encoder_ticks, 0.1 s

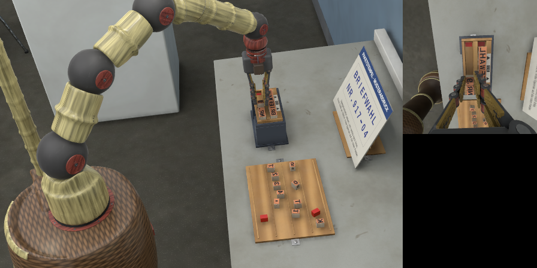R joints -19 39 22 66 0 52 131, 710 232 143, 0 0 -100, 93 -37 0, 21. Torso joints 279. Camera 6 -1232 1385, 24 73 -64, 90 -41 -13
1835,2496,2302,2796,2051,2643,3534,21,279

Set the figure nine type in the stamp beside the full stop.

1834,2503,2308,2796,2046,2626,3543,14,278
